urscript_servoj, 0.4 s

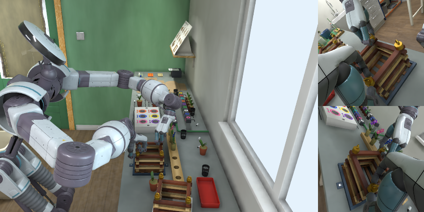R joints 119 53 -108 132 52 -50 49, 570 -70 117, 1 -2 -100, 73 69 -1, 15, tips 24 32 133, 26 80 135, 9 56 78. L joints 104 38 -84 89 114 -73 -69, 700 59 117, 0 1 -100, 41 91 1, 15, tips 25 -32 133, 26 -81 134, 9 -56 78. Torso joints 442. Base. Camera 602 -1278 976, 5 91 -42, 100 -4 3
servoj([2.0833, 0.9327, -1.8864, 2.2994, 0.9120, -0.8729, 0.8465]) # right
rq_move(223) # right
set_thumb([0.024, 0.032, 0.133]) # right
set_index([0.026, 0.080, 0.135]) # right
set_middle([0.009, 0.056, 0.078]) # right
servoj([1.8208, 0.6554, -1.4636, 1.5545, 1.9879, -1.2785, -1.1961]) # left
rq_move(222) # left
set_thumb([0.025, -0.032, 0.133]) # left
set_index([0.026, -0.081, 0.134]) # left
set_middle([0.009, -0.056, 0.078]) # left
set_torso([0.442])
set_base([0.000, 0.000, 0.0000])

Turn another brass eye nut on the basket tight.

servoj([2.2056, 0.9128, -2.0173, 2.1675, 1.4717, -0.6103, 0.0037]) # right
rq_move(227) # right
set_thumb([0.024, 0.035, 0.133]) # right
set_index([0.026, 0.082, 0.135]) # right
set_middle([0.009, 0.054, 0.090]) # right
servoj([1.8298, 0.7901, -1.5089, 1.7731, 1.7019, -0.9260, -0.4984]) # left
rq_move(226) # left
set_thumb([0.025, -0.033, 0.133]) # left
set_index([0.027, -0.082, 0.135]) # left
set_middle([0.009, -0.054, 0.091]) # left
set_base([0.000, 0.000, 0.0002])
